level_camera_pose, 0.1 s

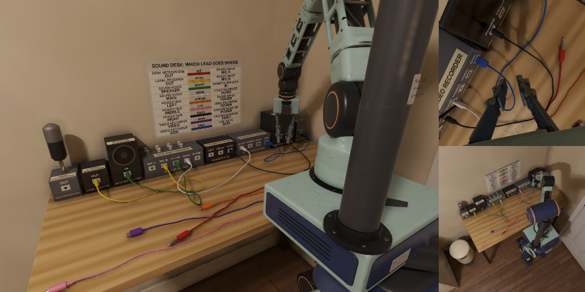R 265 341 958, 4 99 16, 96 0 -27, 25. Base. Camera 437, -1 36 93, 100 2 0
R566585490504599516596500473025 B500500500

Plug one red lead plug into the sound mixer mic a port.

R575586489507599516591500458025
